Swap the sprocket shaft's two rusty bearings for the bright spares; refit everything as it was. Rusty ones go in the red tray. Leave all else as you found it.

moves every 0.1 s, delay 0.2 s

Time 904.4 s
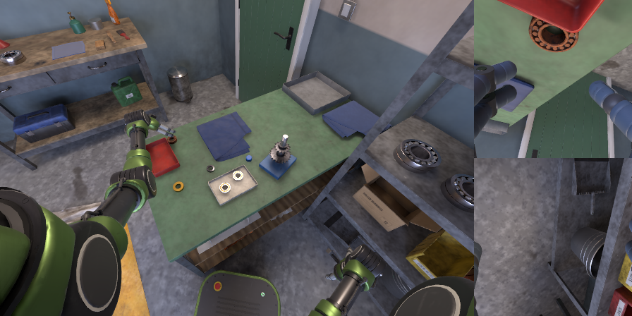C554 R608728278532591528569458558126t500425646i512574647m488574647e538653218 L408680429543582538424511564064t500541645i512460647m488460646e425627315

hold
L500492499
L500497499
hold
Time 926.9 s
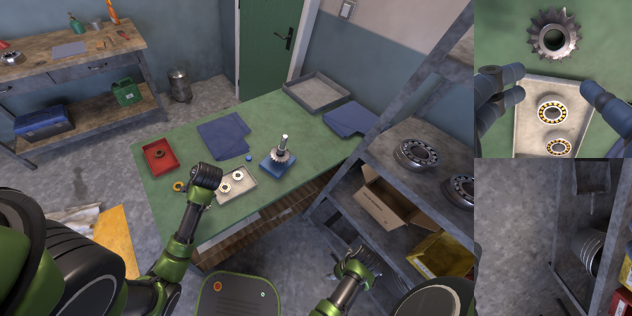C554 R608729278532591528569458558126t500425646i512574647m488574647e538653218 L471676339500600501444500583048t500533646i512468647m488468646e448656254

L553472531500504500500
L554474532500504500500
L554475532500503500500
L554475532500503499500
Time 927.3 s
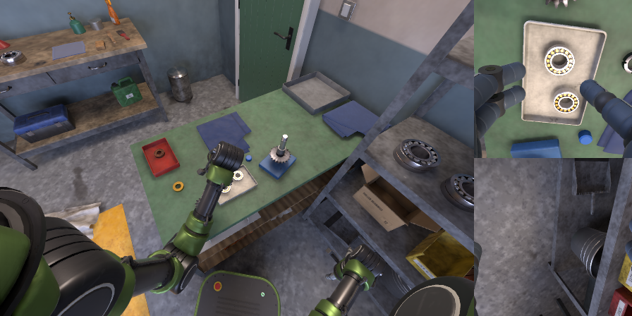C554 R608729278532591528569458558126t500425646i512574647m488574647e538653218 L490665351499600500448500586048t500533646i512468647m488468646e459653271

L554475532501504499500
L554475532501504499500
L554475532501504500500
L554475532500504500500
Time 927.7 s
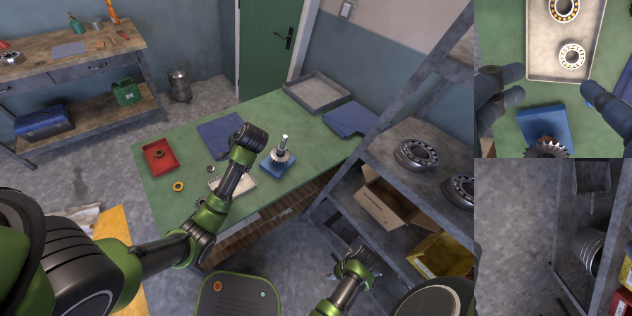C554 R607729278532591528569458558126t500425646i512574647m488574647e537653218 L508657362500600500452500588048t500533646i512468647m488468646e471646285

L553475532500504499500
L553475532500504499500
L553475532501503499500
L554475532501503499500
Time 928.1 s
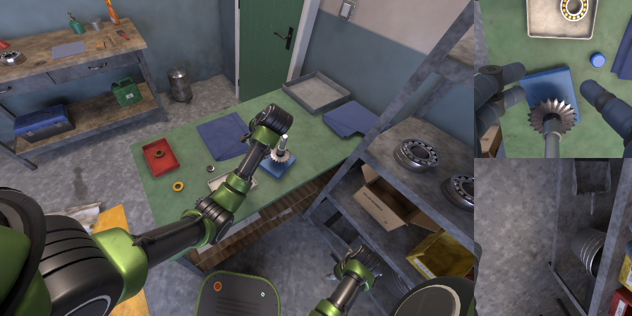C554 R607729278532591528569458558126t500425646i512574647m488574647e537653218 L523650371499600499455501589048t500533646i512468647m488468646e484635296

L553476532501504499500
L552480532501504499500
L548486529
L535498521501502499500
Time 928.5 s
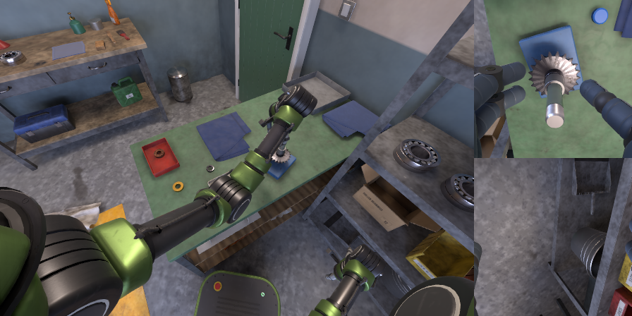C554 R607729278532591528569458558126t500425646i512574647m488574647e537653218 L541643382500600499459500591048t500533646i512468647m488468646e496619306

L519508512
L507511504
hold
L499503499
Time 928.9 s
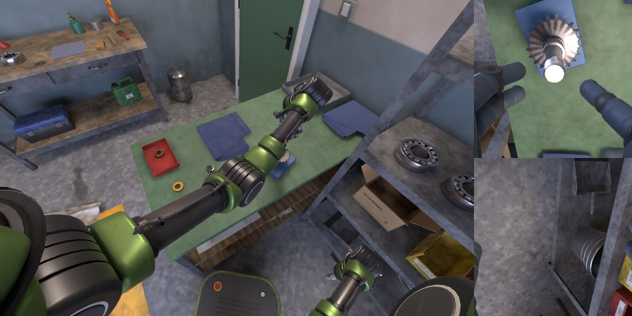C554 R607729278532591528569458558126t500425646i512574647m488574647e537653217 L551644388500600500460500592048t500533646i512468647m488468646e501610310

L499501499500500500500
L499500499
hold
hold
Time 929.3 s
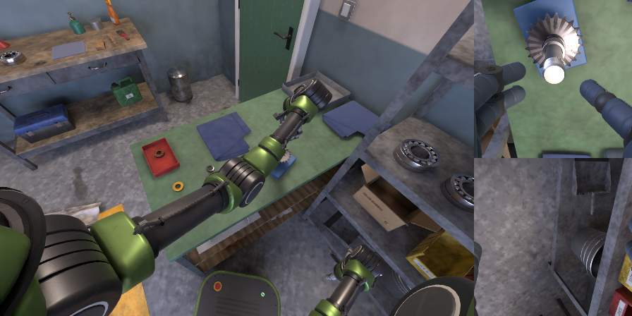C554 R607729278532591528569458558126t500425646i512574647m488574647e537653218 L551645388500600500460500592048t500533646i512468647m488468646e501610310

hold
hold
L497499498
hold
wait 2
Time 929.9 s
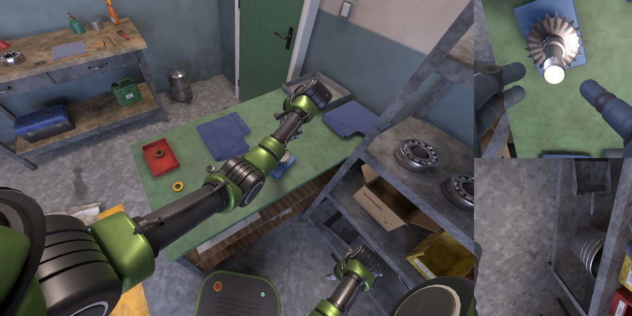C554 R607729278532591528569458558126t500425646i512574647m488574647e537653218 L550645388500600500460500592048t500533646i512468647m488468646e501610309

hold
L498506499
L498515499
L498528499
L499537499
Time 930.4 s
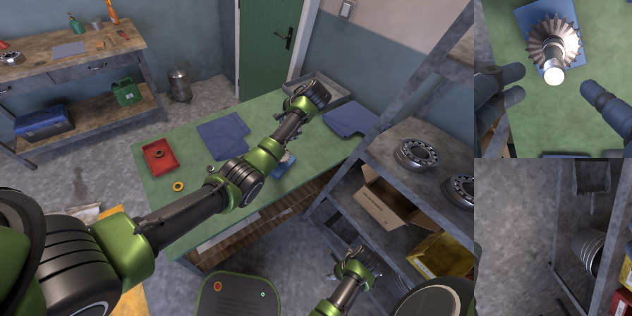C554 R607729278532591528569458558126t500425646i512574647m488574647e537653218 L550648388500600500460500592048t500533646i512468647m488468646e500611309

L499544499
L499546499
L499541499
L499534499
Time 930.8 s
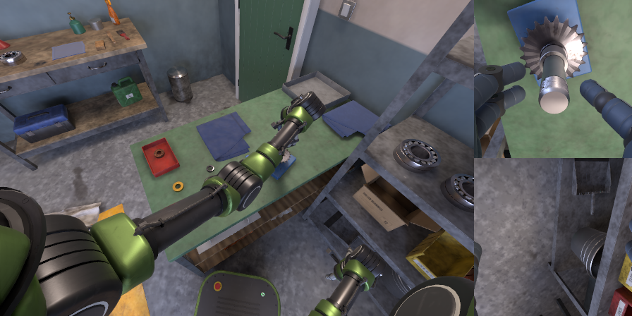C554 R607729278532591528569458558126t500425646i512574647m488574647e537653218 L550660388500600500460500592048t500533646i512468647m488468646e499614308

L498526499
L498518499
L498510499
hold
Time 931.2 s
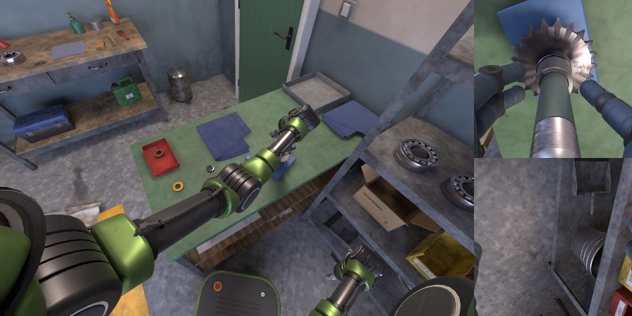C554 R607729278532591528569458558126t500425646i512574647m488574647e537653218 L550670388500600500460500592048t500533646i512468647m488468646e499614308

L499501499
hold
hold
hold
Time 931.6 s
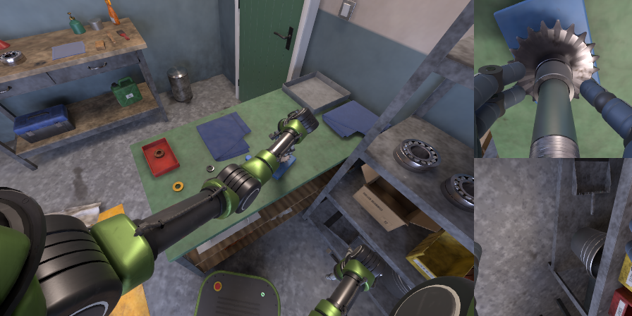C554 R607729278532591528569458558126t500425646i512574647m488574647e537653218 L550671388500600500460500592048t500533646i512468647m488468646e499615308

hold
Lt500496500i500504500m500504500
Lt500488500i500512500m500511500
Lt500488500i500512500m500512500
Lt500497499i500502499m500502500
Lt500493497i500503498m500503499
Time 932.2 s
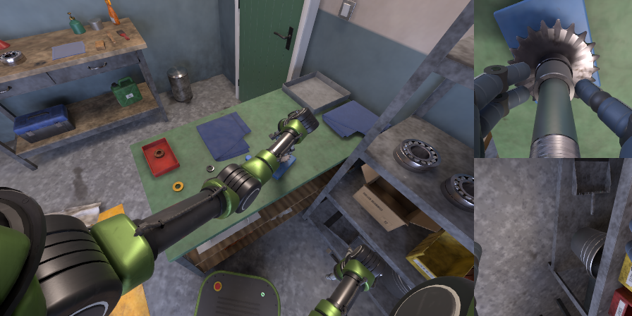C554 R607729278532591528569458558126t500425646i512574647m488574647e537653218 L550671388500600500460500592030t500525646i512478647m488477646e499615307

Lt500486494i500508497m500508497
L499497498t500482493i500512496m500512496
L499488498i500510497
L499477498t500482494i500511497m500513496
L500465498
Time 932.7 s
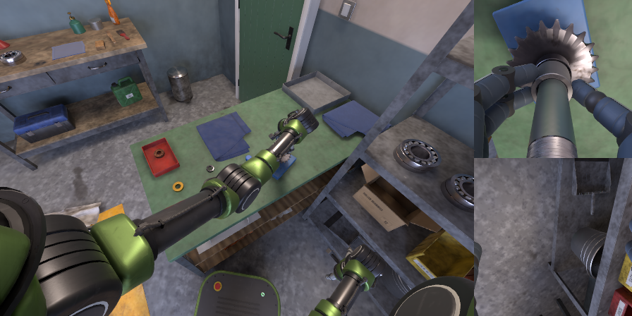C554 R607729278532591528569458558126t500425646i512574647m488574647e537653217 L550671388500600500460500592027t500523644i512480645m488477646e499615307

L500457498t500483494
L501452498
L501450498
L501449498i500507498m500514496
